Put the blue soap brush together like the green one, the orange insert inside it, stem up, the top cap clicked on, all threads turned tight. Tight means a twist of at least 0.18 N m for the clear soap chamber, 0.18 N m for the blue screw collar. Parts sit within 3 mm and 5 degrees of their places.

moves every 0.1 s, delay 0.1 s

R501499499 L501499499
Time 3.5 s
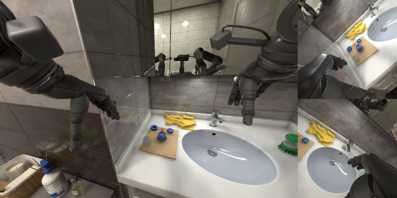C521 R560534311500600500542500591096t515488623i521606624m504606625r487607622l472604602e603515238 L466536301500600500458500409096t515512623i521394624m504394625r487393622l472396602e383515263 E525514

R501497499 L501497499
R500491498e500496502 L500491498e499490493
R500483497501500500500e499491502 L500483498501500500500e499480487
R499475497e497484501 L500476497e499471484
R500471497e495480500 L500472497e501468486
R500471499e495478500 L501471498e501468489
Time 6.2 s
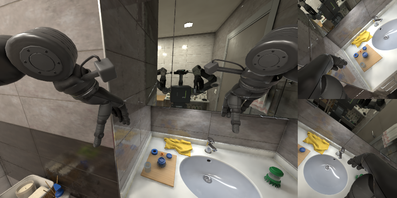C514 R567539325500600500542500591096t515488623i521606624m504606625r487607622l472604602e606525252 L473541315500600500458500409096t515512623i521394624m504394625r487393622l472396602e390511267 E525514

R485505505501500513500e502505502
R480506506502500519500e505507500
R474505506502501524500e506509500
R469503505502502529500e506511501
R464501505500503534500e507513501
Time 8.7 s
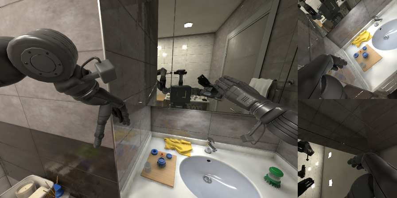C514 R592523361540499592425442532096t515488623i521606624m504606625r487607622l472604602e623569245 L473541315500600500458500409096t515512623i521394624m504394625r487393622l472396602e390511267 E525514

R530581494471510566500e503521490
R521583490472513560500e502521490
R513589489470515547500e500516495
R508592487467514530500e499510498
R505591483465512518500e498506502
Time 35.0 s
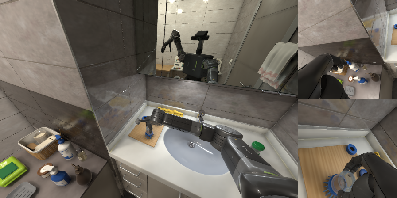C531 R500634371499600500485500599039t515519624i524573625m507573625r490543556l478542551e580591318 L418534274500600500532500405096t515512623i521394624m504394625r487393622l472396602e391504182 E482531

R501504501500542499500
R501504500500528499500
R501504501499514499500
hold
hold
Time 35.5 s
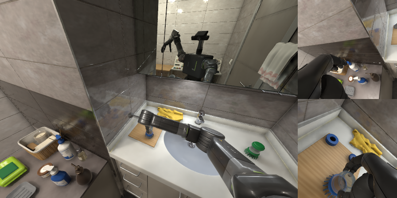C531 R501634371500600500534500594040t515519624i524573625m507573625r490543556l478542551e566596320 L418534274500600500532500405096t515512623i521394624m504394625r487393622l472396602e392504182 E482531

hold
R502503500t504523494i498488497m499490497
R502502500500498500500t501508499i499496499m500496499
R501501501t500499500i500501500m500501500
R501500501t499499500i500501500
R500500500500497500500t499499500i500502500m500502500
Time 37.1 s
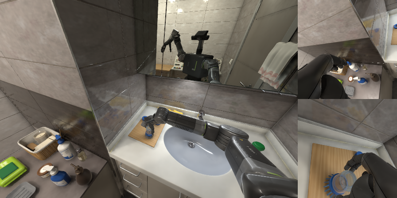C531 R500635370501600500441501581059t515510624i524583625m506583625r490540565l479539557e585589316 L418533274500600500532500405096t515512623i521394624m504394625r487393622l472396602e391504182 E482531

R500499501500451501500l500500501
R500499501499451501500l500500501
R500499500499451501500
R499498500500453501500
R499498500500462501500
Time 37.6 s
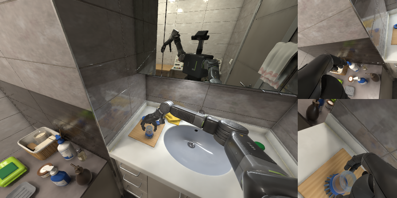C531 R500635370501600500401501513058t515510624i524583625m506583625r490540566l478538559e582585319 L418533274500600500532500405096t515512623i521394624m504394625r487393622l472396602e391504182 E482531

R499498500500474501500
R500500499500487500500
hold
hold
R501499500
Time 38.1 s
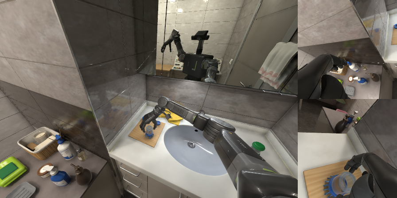C531 R500635370500600500403500474058t515510624i524583625m506583625r490540566l478539559e574585322 L418534274500600500532500405096t515512623i521394624m504394625r487393622l472396602e392504182 E482531

Rt500503500i500497500m500497500
R501499502500499500500t500505500i500494500m500495500
R501499502500497500500t500505500m500495500
R501499502t500504500i500495500m500495500
Rt500504500i500495500m500495500
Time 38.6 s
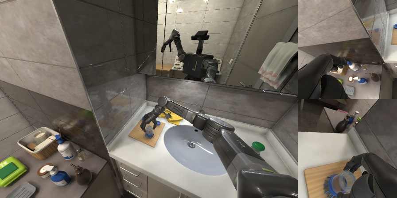C531 R500634370500600500404500472048t515515624i524578625m506579625r490540566l478539559e573585323 L418534274500600500532500405096t515512623i521394624m504394625r487393622l472396602e391504182 E482531

Rt500504500m500495500
Rt500504500i500501500m500495500
Rt500500499i499500500m500499500
Rt501511498i499494499m500495498r500500499l501501499
R500503500500503500500t502522495i499488498m500489496r500500497l501501498
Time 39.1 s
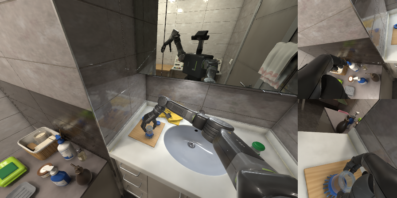C531 R500634370500600500404500472044t515517624i524576625m506575626r490540566l478539559e572585323 L418534274500600500532500405096t515512623i521394624m504394625r487393622l472396602e391504182 E482531

R500506500500507500500t502531492i499485497m500486495l501501497
R501505499500515500500r500500497
R501505499500523499500t503530492i498486497m499486496r500500497l500500498
R501505500500535499500r500500497l500500498e529499489
R501505500500544499500t505530492r500500497l500500498e530496489
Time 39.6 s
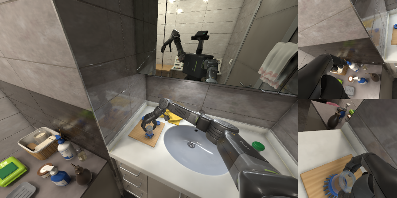C531 R500635371500600500400500493040t513518624i524573625m506573625r490540562l479540556e576585321 L418534274500600500532500405096t515512623i521394624m504394625r487393622l472396602e391504182 E482531

R501505500500548500500e527499488
R501505499500548501500r500501497l500501498e518503490
R501505499500547500500e511506492
R500505499500547500500
R500505499500549500500r500501498l500501498
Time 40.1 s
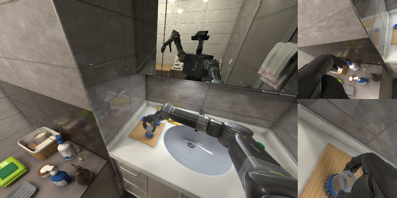C531 R500635371501600500423500563040t514519624i524574625m506573625r490541558l479541553e587585317 L418534274500600500532500405096t515512623i521394624m504394625r487393622l472396602e391504182 E482531

R500505499500552500500
R500504499499554500500
R500504499499555500500t505530492r499501499
R500504499500554499500e458515508
R499504499500546499500e460511508
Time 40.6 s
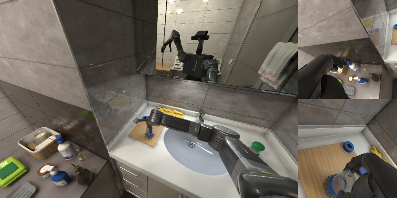C531 R501635371499600500496500600040t514519624i524574625m506573625r490542556l478542551e578592318 L418534274500600500532500405096t515512623i521394624m504394625r487393622l472396602e391504182 E482531

R499504499500534499500
R499504499499519499500
hold
hold
Rt505528492m500487496r500501500
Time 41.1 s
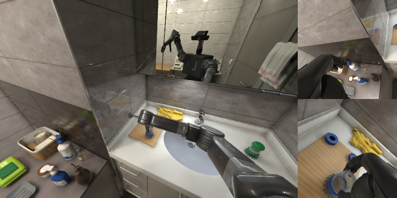C531 R501635371500600500535500594040t514519624i524574625m506573625r490542556l478542551e566594320 L418533274500600500532500405096t515512623i521394624m504394625r487393622l472396602e391504182 E482531

R500502499500499500500t502514498i499493499m500494499
R500501500500498500500t499500500i500501500m500500501r500499500
R500500500t500499500m500501500r500499500
R500499500499498500500t500499500i500501500m500501500
R500498500499496500500t500498500i500502500m500502499
R501498500500493500500t500497500i500503500m500503500
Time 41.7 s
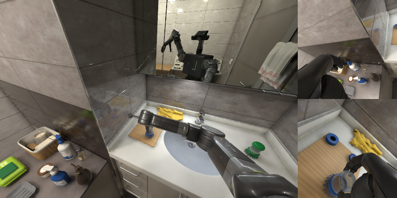C531 R501635370500600500533500594044t514517624i524576625m506575625r490542556l478542551e567594320 L418533274500600500532500405096t515512623i521394624m504394625r487393622l472396602e391504182 E482531

R501499500500486500500t500493500i500508500m500508500r500498502l500499501
R501500500500478500500t501495500i500506500r500499506l501498505
R501500500500465500500r500499505l500499504
R502500500500454501500l500499503e537486493
R502499500500448501500r500500502l500500502
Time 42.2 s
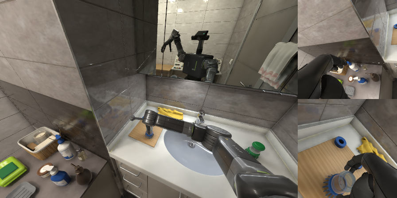C531 R501635370501600500505500600057t515511624i524583625m506583625r490541561l478540555e574593319 L418533274501600500532500405096t515512623i521394624m504394625r487393622l472396602e392504182 E482531

R501498500500446501500r500500502
R500499501500448501500r500500502l501500502
R500499501500451501500r500500502e514483500
R500499501500453501500r500500502l500500502
R501499501500454501500r500500502l500500502
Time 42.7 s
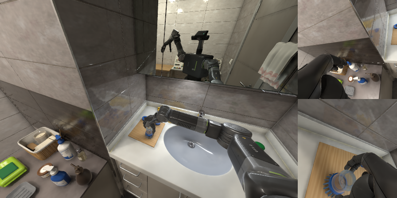C531 R501635370501600500429501570058t515510624i524583625m506583625r490540564l479539557e586585317 L418534274500600500532500405096t515512623i521394624m504394625r487393622l472396602e391504182 E482531

R500499501499452501500r500500502
R499499501499451501500
R499498501500452501500
R499499500500459501500
R499499500500471501500
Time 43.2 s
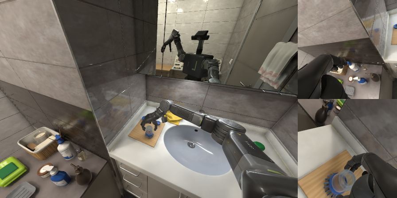C531 R501635371501600500400501501058t515510624i524583625m506583625r490540566l478539559e580584320 L418533274500600500532500405096t515512623i521394624m504394625r487393622l472396602e391504182 E482531

R500499499500485500500
hold
hold
hold
hold
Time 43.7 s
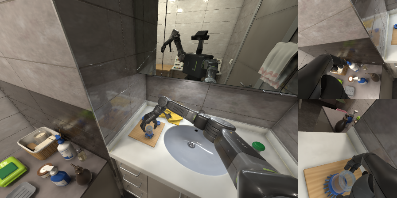C531 R501634370500600500403500475058t515510624i524583625m506583625r490540566l478539559e574584323 L418533274500600500532500405096t515512623i521394624m504394625r487393622l472396602e391504182 E482531

R500500500
hold
R500501500
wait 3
R499499500500498500500t500505500i500495500m501496500
R499499500500497500500t500506500m501495500
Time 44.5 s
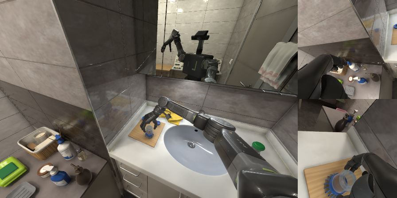C531 R501635370500600500403500475058t515510624i524583625m506583625r490540566l478539559e573584323 L418533274500600500532500405096t515512623i521394624m504394625r487393622l472396602e391504182 E482531

Ri500495500m500495500
Rt500504500i500495500m500495500
Rt500504500i500495500m500495500
Ri500496500m500495500
Rt500499500i500501500m500498500
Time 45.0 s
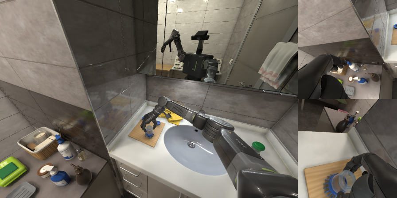C531 R500635370500600500404500473044t515517624i524576625m506576625r490540566l478539559e573584323 L418533274500600500532500405096t515512623i521394624m504394625r487393622l472396602e391504182 E482531

R500500500t501510499i499496500m500496499r500500499l501500499
R500503500500502500500t502522495i499490498m500491497r500500497l501500498
R500505500500506500500t502531492i499485497m499486495l501500497
R501505500500515500500t502529492r500500497
R501505500500523500500t503530492i498485497m499486496r500500497l500500498e521501492
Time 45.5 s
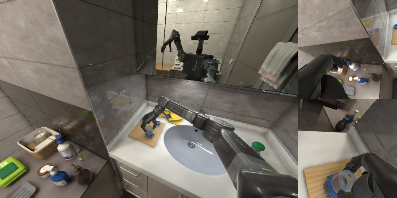C531 R500635371500600500403500475040t515519624i524574625m506574625r490540564l479540557e573584323 L418533274500600500532500405096t515512623i521394624m504394625r487393622l472396602e391504182 E482531

R501505500500534499500r500500497l500500498e528498490
R501505500500542499500r500500497l500500498
R501505500500547500500r500500497l501501498
R501505500500547500500e519504489
R501505500500547500500r500501497l500501498e510506492
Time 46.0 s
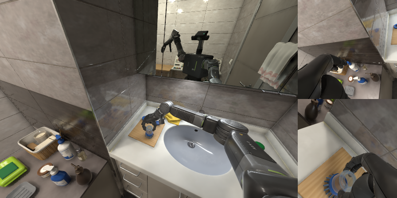C531 R500635371501600500404501529040t514519624i524574625m506573625r490540560l479540554e584583319 L418533274500600500532500405096t515512623i521394624m504394625r487393622l472396602e391504182 E482531

R501505500500547500500
R501505500500549500500
R501505500500551500500r500501499l500501499
R501504500500554500500
R500504500500556499500
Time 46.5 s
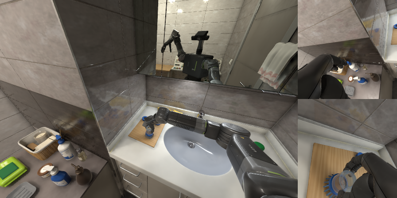C531 R500636371500600500452500588040t514519624i524574625m506573625r490541557l478541552e584587317 L418534274500600500532500405096t515512623i521394624m504394625r487393622l472396602e391504182 E482531

R500504500500554499500r499501499e459515509
R500504500500546499500e461511508
R501504500500535499500e469507506
R501504500500521499500
hold
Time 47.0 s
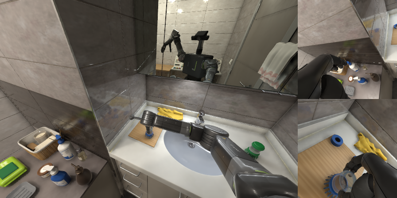C531 R500636371500600500527500596040t514519624i524574625m506573625r490542556l478542551e569593321 L418534274500600500532500405096t515512623i521394624m504394625r487393622l472396602e391504182 E482531

hold
hold
R501502500499499500500t503516497i499492499m500493498
R501501500499498500500t499500500i500499500m500499500
R501499500t500499500i500501500m500501500
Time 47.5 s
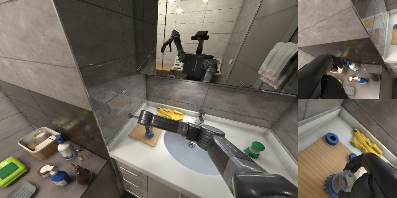C531 R500635371500600500534500594040t514519624i524574625m506574625r490542556l478542551e566593321 L418533274500600500532500405096t515512623i521394624m504394625r487393622l472396602e391504182 E482531

R501498500500498500500t500499500i500501500m500501500
R500498500500497500500t500499500i500502500m500502500
R500499500500494500500t500498500i500502500m500502500
R500499500500486500500t500492500i500508500m500508500r500500503l500498502
R501499500500477500500t501494500r500499504l500499503
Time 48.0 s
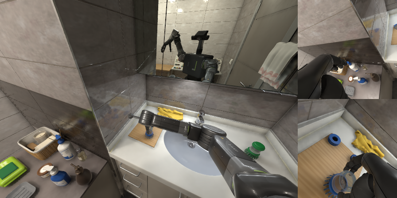C531 R500635370500600500528500596047t514515624i524577625m506577625r490542556l478542551e568593321 L418533274501600500532500405096t515512623i521394624m504394625r487393622l472396602e392504182 E482531

R501500501500465500500i500504500m501505500r500498507l501498506
R502500501500454500500e537487493
R501500500500448500500r500500504l500500503
R501499500500447501500r500500502l500500502
R500499500500448501500r500500502l500500502
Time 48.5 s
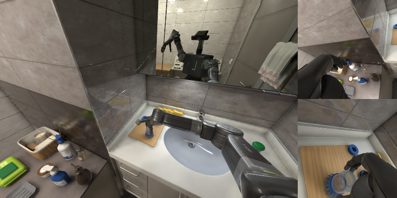C531 R500635370501600500463501593058t514510624i524583625m506583625r490541564l478540558e581589318 L418533274501600500532500405096t515512623i521394624m504394625r487393622l472396602e391504182 E482531

R500498501500451501500e514482500
R500498501500453501500r500500501
R500498502500455501500r500500501
R500499501499455501500
R499499500499453501500
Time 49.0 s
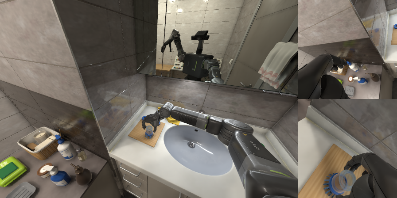C531 R500635371501600500408501540058t515510624i524583625m507583625r490540566l478539559e586582318 L418533274500600500532500405096t515512623i521394624m504394625r487393622l472396602e391504182 E482531

R499499500500453501500
R499499500500459501500
R499499500500469501500
R500499500500482500500
hold
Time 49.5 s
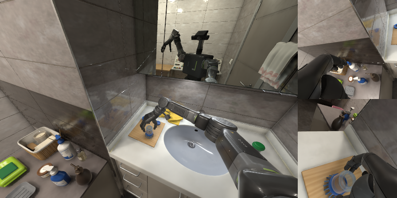C531 R500635371500600500403500478058t515510624i524583625m507583625r490540566l478539559e575584322 L418533274500600500532500405096t515512623i521394624m504394625r487393622l472396602e391504182 E482531

hold
hold
Rt500501500i500499500
R500499500500499500500t500506500i500495500m500495500
R500499500500497500500
Ri500495500m500495500
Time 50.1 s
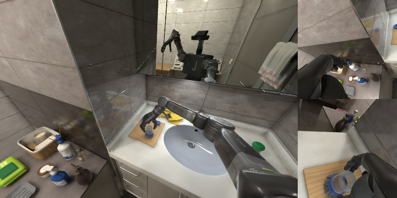C531 R500635371500600500403500474056t515511624i524581625m506582625r490540566l478539559e573584323 L418533274500600500532500405096t515512623i521394624m504394625r487393622l472396602e391504182 E482531

Rt500504500i500495500m500495500
R501500500t500504500i500495500m500495500
Rt500504500i500495500m500495500
Rt500499500i499500500m500498500
Rt501510499i499495499m500496499r500500499l501500499
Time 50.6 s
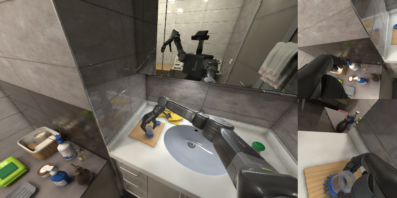C531 R500635371500600500404500472043t515517624i524575626m506575625r490540566l478539559e572584323 L418533274500600500532500405096t515512623i521394624m504394625r487393622l472396602e391504182 E482531

R501503500500503500500t502522495i499490498m499491497r500500497l501500497
R501506500500507500500t503531492i499485497m499487496
R500506500500515500500t503529492r500500497
R500505500500523500500t503529492i498483497m500485496r500500497l501500498e521498493
R501505500500534499500l501500498e528497490
